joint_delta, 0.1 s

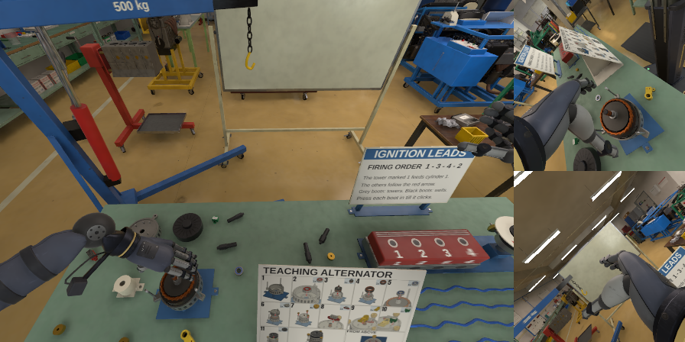R joints -18 31 54 137 71 -37 69, 419 -407 1401, 77 63 6, 60 -76 25, 96, tips 15 -12 123, 21 106 124, 4 106 125, -13 107 122, -28 104 102. L joints 8 65 -31 119 91 -67 -68, 325 237 1008, 1 1 -100, 15 99 1, 96, tips 16 24 116, 21 -118 117, 4 -119 118, -12 -119 115, -28 -115 94. Torso joints 891. Base. Camera 131 -3 1603, 69 -2 -72, -3 -100 0

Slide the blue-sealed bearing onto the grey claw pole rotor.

Lt501496503i497505504m500533498r500523503l500509505 B500500500
